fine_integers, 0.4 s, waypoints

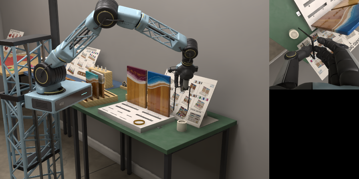R 698 379 253, -26 40 -88, -49 73 48, 0, tips 0 -13 176, 30 19 178, 0 6 175, -30 19 178. Base. Camera 1344 -1417 812, -45 84 -29, 88 47 0
69825,37857,25316,8414,-27926,-7117,0,0,-1299,17564,3034,1866,17801,0,619,17481,-3034,1888,17803,0,0,0

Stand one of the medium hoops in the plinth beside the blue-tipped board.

62864,33909,23800,1506,-30205,-7739,0,0,-1078,17477,3034,1869,17831,0,443,17368,-3034,1901,17830,11,0,-1
